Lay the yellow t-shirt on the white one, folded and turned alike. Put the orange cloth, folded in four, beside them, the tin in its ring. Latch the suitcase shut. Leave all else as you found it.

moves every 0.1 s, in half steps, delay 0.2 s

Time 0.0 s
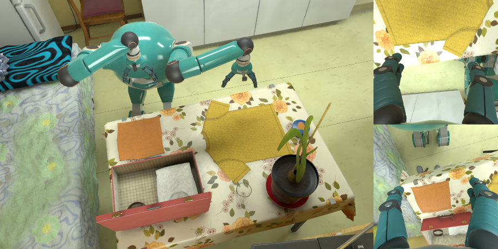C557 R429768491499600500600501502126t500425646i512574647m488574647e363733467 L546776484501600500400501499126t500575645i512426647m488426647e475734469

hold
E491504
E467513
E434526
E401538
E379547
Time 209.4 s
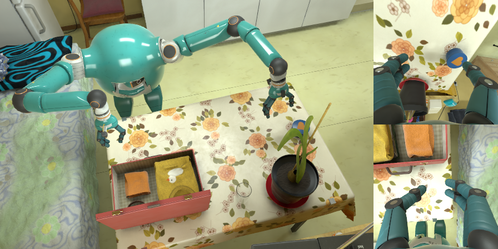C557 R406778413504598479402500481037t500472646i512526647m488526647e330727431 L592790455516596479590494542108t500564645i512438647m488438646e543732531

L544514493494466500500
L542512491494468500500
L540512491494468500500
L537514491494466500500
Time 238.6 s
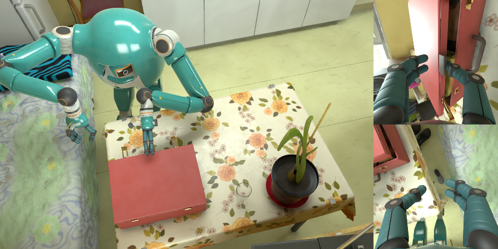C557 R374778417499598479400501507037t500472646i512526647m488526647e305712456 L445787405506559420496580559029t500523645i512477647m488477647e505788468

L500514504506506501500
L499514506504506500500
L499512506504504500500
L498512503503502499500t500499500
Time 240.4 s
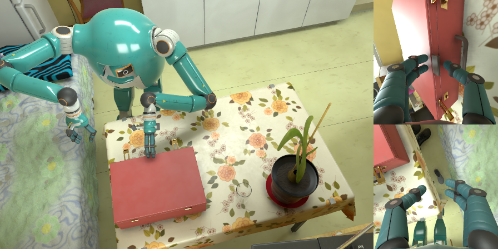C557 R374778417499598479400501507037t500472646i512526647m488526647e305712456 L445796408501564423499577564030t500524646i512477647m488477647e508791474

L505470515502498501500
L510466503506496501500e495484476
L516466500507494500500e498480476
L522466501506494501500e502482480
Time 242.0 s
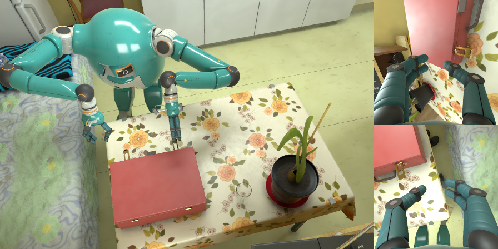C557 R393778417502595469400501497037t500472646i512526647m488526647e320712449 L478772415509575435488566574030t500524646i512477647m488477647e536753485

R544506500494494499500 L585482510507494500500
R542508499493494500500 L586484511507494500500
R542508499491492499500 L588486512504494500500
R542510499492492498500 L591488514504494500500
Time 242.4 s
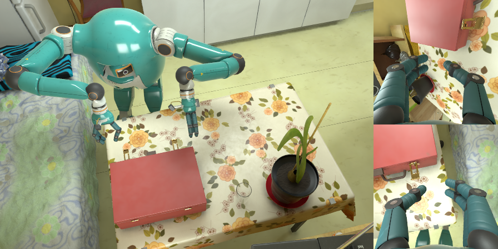C557 R403780417503593464400501492037t500472646i512526647m488526647e329713446 L498767417511579440484561578030t500524646i512477647m488477647e541754498

R540510498494494499500 L592490516507494500500
R540512498493494500500 L592492516507494500500
R541512496491494499500 L594494517507494500500
R539512497491494499500 L595496520507494500500
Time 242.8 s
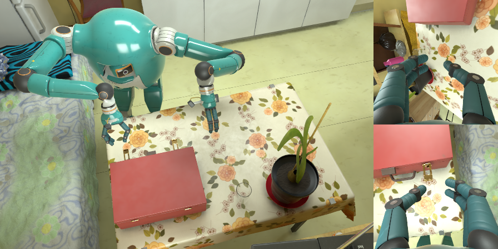C557 R412782417506591459401501488037t500472646i512526647m488526647e336715445 L516765420512582443481558579030t500524646i512477647m488477647e541759507

R539512497493492500500 L593498524505494499500e503500534
R536512498494492499500 L588500523505494499500e507488539
R522508499 L554500515e505488524
R505504499 L516498505
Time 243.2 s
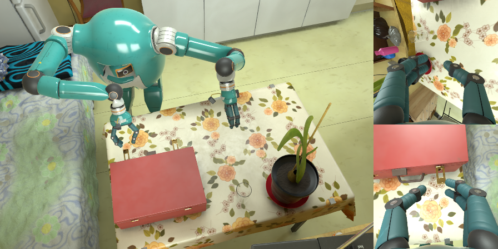C557 R421784416508589455402500482037t500472646i512526647m488526647e344717444 L537765425514584448477554581030t500524646i512477647m488477647e542759515

hold
hold
R494510490t500504500i500495500m500495500
R490520481t500505500i500494500m500494500
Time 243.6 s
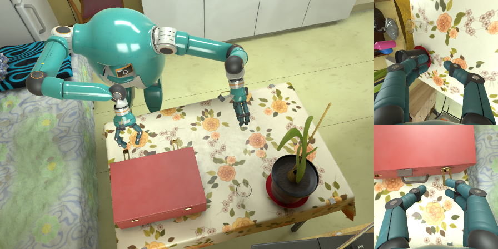C557 R422785415509588454402500481037t500472646i512526647m488526647e344717444 L542764427514585449477553581030t500524646i512477647m488477647e542759516

R489518487t500505500i500494500m500494500
R490510501t500505500i500494500m500494500
R492510507t500505500i500494500m500494500
R492510507t500505500i500494500m500494500
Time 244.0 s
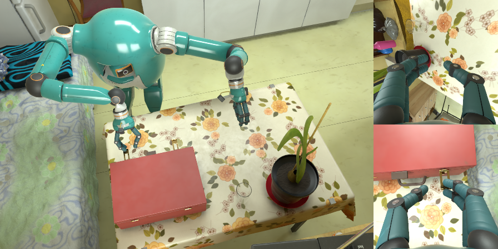C557 R420789413509588454402500481026t500477645i512521647m488521647e342719443 L542765426515585449477553581030t500524646i512477647m488477647e542758516

R492510507t500505500i500494499m500494499
R492512507t500505500i500494499m500494499
R494516506t500505500i500494500m500494500
R494520506t500505500i500495500e500500500
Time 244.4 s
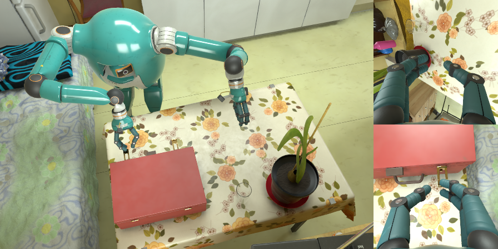C557 R418791415509588454402500481013t500483645i512514647m488514647e341721443 L542765427515585449477553581030t500524646i512477647m488477647e542758516

R493524508t500505500i500495500m500495500e498504499
R493524505t500505500i500494500m500494500
R493526500t500505500 L500500500
R495526497t500503500i500499500m500499500
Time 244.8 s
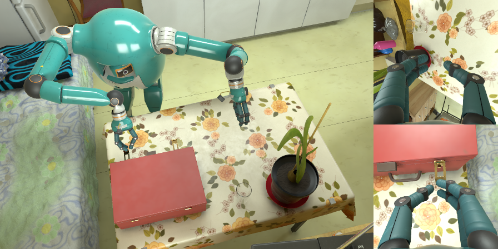C557 R417796416509588454402500481001t500489645i512508647m488508647e340722443 L542765427515585449477553581030t500524646i512477647m488477647e543759516

R498528496t500508497i500494497m500494497
R501526494t500517491i500486493m500486493
R502524492t500525484i500479489m500479489
R502522489t500519489i500484492m500484492
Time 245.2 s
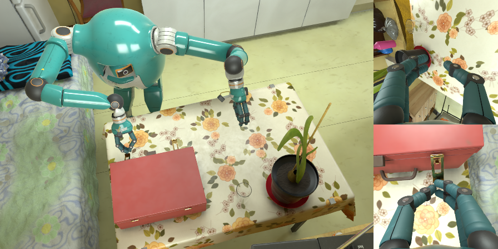C557 R416801416509588454402500481000t500495645i512504646m488504646e341726443 L542765427515585449477553581030t500524646i512477647m488477647e542759516

R504520486499500502500t500512493i500490495m500490495
R502520485t500505497i500496498m500496498
R502518485t500498500i500501500m500501500
R503514483i500502501m500502501
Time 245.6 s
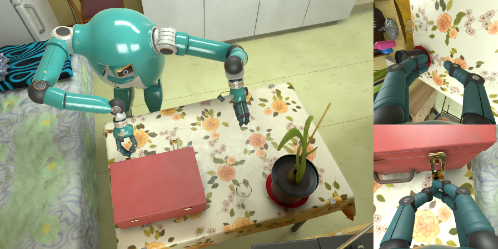C557 R417806413509588454402500481000t500497643i512501645m488501645e342729442 L542765427515585449477553581030t500524646i512477647m488477647e542759516

R504508486t500499500
R502506489
R501504494
hold
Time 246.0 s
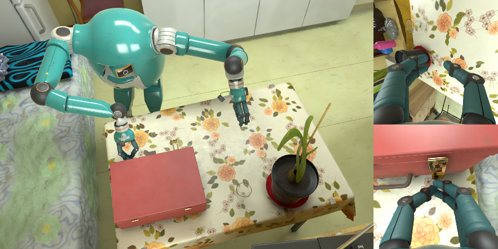C557 R417809410509588454402500481000t500495644i512503646m488503646e343731442 L542765427515585449477553581030t500524646i512477647m488477647e542759516

hold
R498502496
R496504491
R496504491m500499500
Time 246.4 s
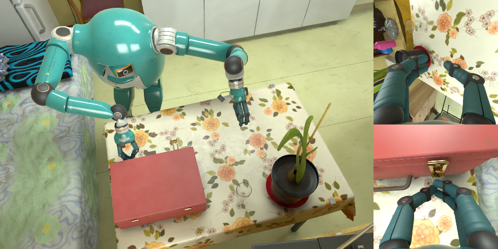C557 R417809409509588454402500481000t500495644i512503646m488503646e343731442 L542765427515585449477553581030t500524646i512477647m488477647e542759516

R499502495
R499500495
R501500494t500501500
hold
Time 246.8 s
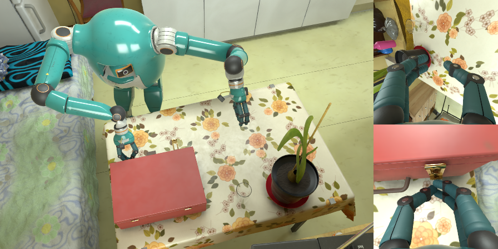C557 R417810408509588454402500481000t500494644i512503646m488503646e343732442 L542765427515585449477553581030t500524646i512477647m488477647e542759516

Ri500499500
R499500497i500499500
hold
R500500500
R498498511i500501500
R497494521i500500499
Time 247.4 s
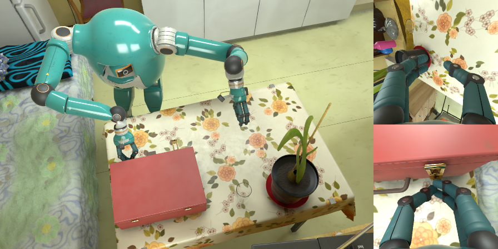C557 R417810407509588454402500481000t500494644i512502646m488503646e343732442 L542765427515585449477553581030t500524646i512477647m488477647e542759516

R501478526500498500500i500499500
R505460524500496500500i500499500
R512452523500496500500
R518454520500496500500
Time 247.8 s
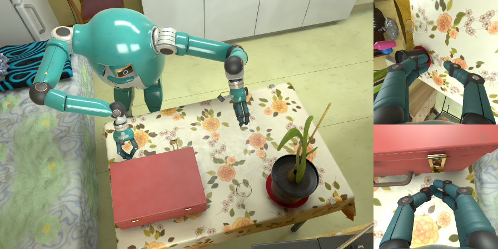C557 R417805412509588454402500480000t500495644i512503646m488503646e341729442 L542765427515585449477553581030t500524646i512477647m488477647e542759516

R526458520500496500500
R530460520500494500500e521472503
R536464518e526474503
R541466517502496501500e535478504
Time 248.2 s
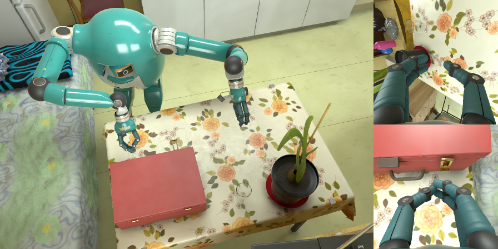C557 R422795417511588454403500476000t500495644i512503646m488503646e344723443 L542765427515585449477553581030t500524646i512477647m488477647e542759516

R547470515502496501500
R549472515500496500500
R552474514501496498500
R556478512500494500500
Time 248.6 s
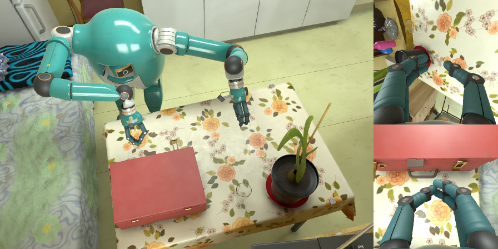C557 R432789420512588454404500473000t500495644i512503646m488503646e353719444 L542765427515585449477553581030t500524646i512477647m488477647e542759516

R560484512500494500500
R563488511500496500500
R564490509498496499500
R565494508498496499500
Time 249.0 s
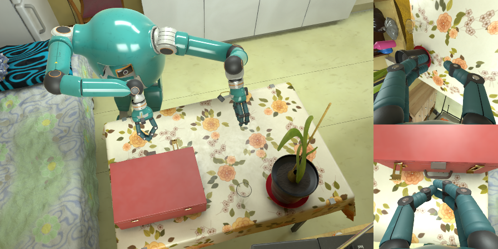C557 R445785423514588455405500470000t500495644i512503646m488503646e364718446 L542765427515585449477553581030t500524646i512477647m488477647e542759516

R568502507500494500500
R569506505
R569510505501496498500
R564512505499496497500
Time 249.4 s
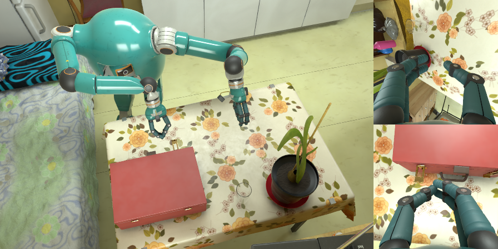C557 R460785424515588456406499467000t500495644i512503646m488503646e378720450 L542765427515585449477553581030t500524646i512477647m488477647e543759516

R538508501498496499500
R512502500
R500500500
hold
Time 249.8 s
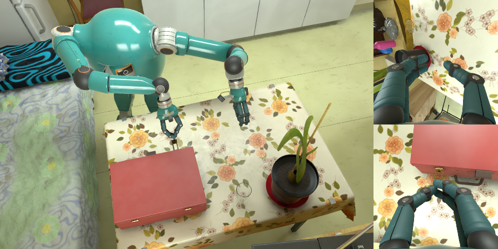C557 R469786425517588456407500464000t500495644i512503646m488503646e386723454 L542765427515585449477553581030t500524646i512477647m488477647e542759516

R500504500
R501514498
R504524498
R502522501
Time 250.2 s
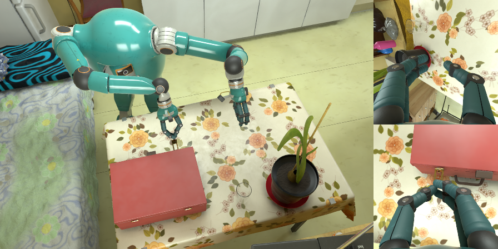C557 R469788424517588456407500464000t500495644i512503646m488503646e386724454 L542765427515585449477553581030t500524646i512477647m488477647e542759516

R499518506
R497518510
R497520510
R499522506
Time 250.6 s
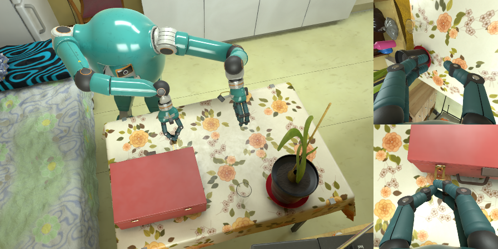C557 R469792426517588456407500464000t500495644i512503646m488503646e386726454 L542765427515585449477553581030t500524646i512477647m488477647e542759516

R500526504
R501528503
R500526500
R499524497
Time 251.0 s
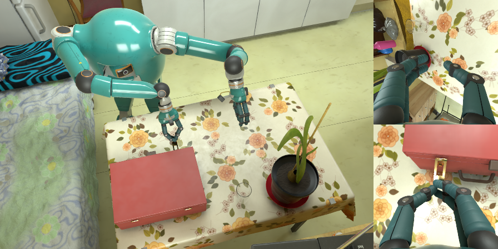C557 R469798427517588456407500464000t500495644i512503646m488503646e387729454 L542765427515585449477553581030t500524646i512477647m488477647e542759516

R501526494
R502526489
R503522488
R503520488
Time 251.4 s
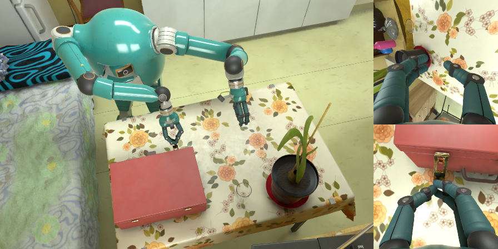C557 R469803425517588456407500464000t500495644i512503646m488503646e388733454 L542765427515585449477553581030t500524646i512477647m488477647e542759516

R503520488
R502516485
R503512483
R502510485
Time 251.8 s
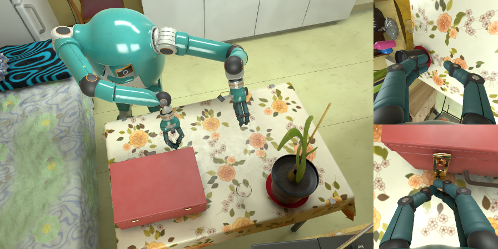C557 R470808422517588456407500464000t500495644i512503646m488503646e389736455 L542765427515585449477553581030t500524646i512477647m488477647e542759516

R503508488
R503506490
R501504491
R501504491
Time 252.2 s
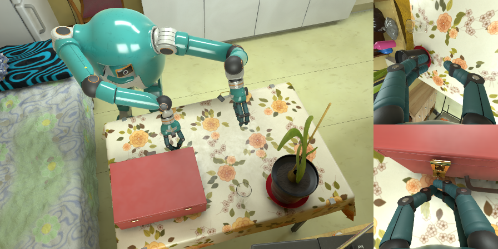C557 R471809419517588456407500464000t500495644i512503646m488503646e390738456 L542765427515585449477553581030t500524646i512477647m488477647e542759516

hold
R500502496i500499500
R501500494
hold
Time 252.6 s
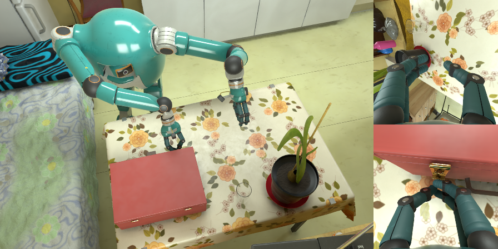C557 R471810418517588456407500464000t500494644i512502646m488503646e390738456 L542765427515585449477553581030t500524646i512477647m488477647e542759516

hold
hold
R498498511t500497501i500504501m500503501 L501500503502500501500t500508500i500492500m500492500
R494492522t500480503i500521503m500521503 L500502504t500516500i500484500m500484500
R490480524502502501500t500467503i500539502m500539502 L499502506502500501500t500523500i500477500m500476500
